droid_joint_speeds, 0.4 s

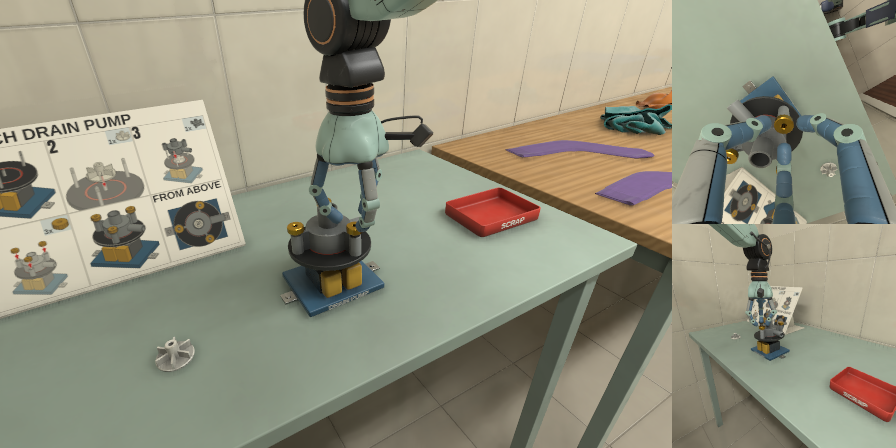R joints -31 16 90 -7 65 -103, 424 249 155, 0 -1 -100, -73 68 0, 34, tips 0 -25 146, 22 13 146, -21 13 146. Torso joints 155. Camera -51 311 422, 86 -6 -51, -10 -99 -5

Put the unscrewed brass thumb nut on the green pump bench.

[0.01, 0.04, 0.06, 0.00, -0.10, 0.01, 0.77, 0.000, 0.006, 0.000, -0.005, -0.003, 0.000, 0.005, -0.003, 0.001, 0.000]
